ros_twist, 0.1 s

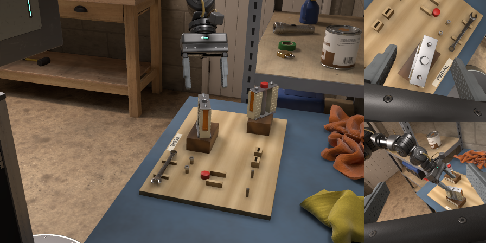R 397 -35 497, 36 90 -23, 91 -40 -14, 110. L 544 223 173, 35 -47 -81, -80 -61 1, 78. Base. Camera 963 -623 558, -44 77 -46, 86 50 1

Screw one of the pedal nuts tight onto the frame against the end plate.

right_twist: {linear: {x: 0.000, y: 0.000, z: 0.000}, angular: {x: 0.00, y: 0.00, z: 0.00}}
right_gripper: {position: 0.110}
left_twist: {linear: {x: 0.035, y: -0.127, z: -0.003}, angular: {x: 0.34, y: 0.48, z: 1.58}}
left_gripper: {position: 0.078}
cmd_vel: {linear: {x: 0.000, y: 0.000}, angular: {z: 0.00}}
